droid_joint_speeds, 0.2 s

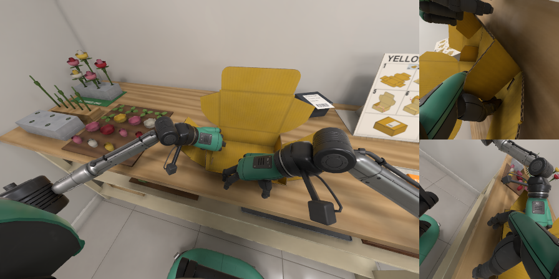R joints 51 47 -52 133 76 -72 -14, 329 -21 897, -1 3 -100, 8 100 3, 89, tips 15 -5 124, 24 98 125, 7 99 125, -10 41 66, -22 39 59. L joints 33 51 -38 124 55 -52 -51, 492 104 868, 63 2 -78, -3 100 0, 0, tips 14 -41 124, 23 -54 126, 7 -54 124, -11 -43 56, -22 -42 51. Torso joints 223. Base. Camera 146 21 1274, 66 19 -72, 24 -97 -4

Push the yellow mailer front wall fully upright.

[-0.02, 0.00, -0.02, 0.00, -0.03, 0.02, -0.01, 0.08, 0.000, 0.000, 0.000, 0.000, 0.000, 0.000, 0.000, 0.000, 0.000, 0.000, 0.000, 0.000, 0.000, 0.000, 0.000, 0.00, 0.00, 0.00, 0.00, 0.00, 0.00, 0.00, 1.00, 0.000, 0.000, 0.000, 0.000, 0.000, 0.000, 0.000, 0.000, 0.000, 0.000, 0.000, 0.000, 0.000, 0.000, 0.000, 0.000, 0.000, 0.000, 0.00]
